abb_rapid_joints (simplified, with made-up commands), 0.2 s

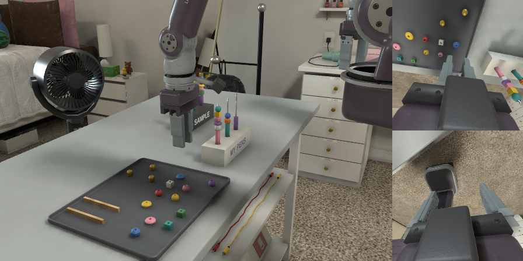R joints 18 -1 33 121 0 27 -18, 314 -270 997, 0 0 -100, 0 -100 0, 94. L joints 16 40 19 97 1 24 1, 438 298 884, -1 -1 -100, 31 -95 1, 24. Torso joints 751. Base. Camera -163 826 1206, 68 -65 -35, -69 -72 -1
T_ROB_R: MoveAbsJ [18.0,-0.7,33.4,120.8,0.2,26.6,-18.2], v10, fine, tool0;
T_ROB_R: g_MoveTo 94.0;
T_ROB_L: MoveAbsJ [16.4,40.4,19.5,97.2,1.1,23.5,0.7], v10, fine, tool0;
T_ROB_L: g_MoveTo 23.6;
Set_torso [750.6];
Set_base [0.0,0.0,0.0];

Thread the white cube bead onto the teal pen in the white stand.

T_ROB_R: MoveAbsJ [17.9,-0.7,33.4,120.8,0.1,26.6,-18.0], v10, fine, tool0;
T_ROB_L: MoveAbsJ [20.9,46.3,20.8,93.3,0.0,19.9,-2.7], v300, fine, tool0;
Set_base [0.0,-0.2,0.0];
